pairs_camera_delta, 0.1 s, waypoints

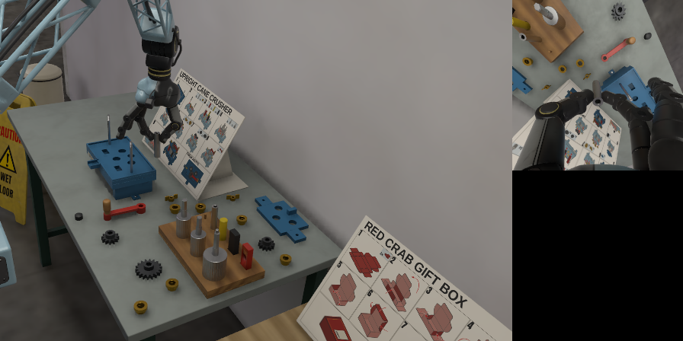R -279 -101 1523, -13 84 52, -98 -19 7, 11, tips 0 -19 175, 30 95 177, 0 16 177, -30 95 177. Base. Camera 973, 10 -85 -52

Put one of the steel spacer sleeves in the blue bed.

position x=-83 y=-60 z=+20 rotation rx=+0.1 ry=+0.0 rz=+0.1 grip=-11 thumb thumb_x=+0 thumb_y=+15 thumb_z=-6 index index_x=+0 index_y=+0 index_z=+0 middle middle_x=+0 middle_y=-23 middle_z=-10 ring ring_x=+0 ring_y=+0 ring_z=+0 | base forward=+0 left=+0 turn_left=+0.0
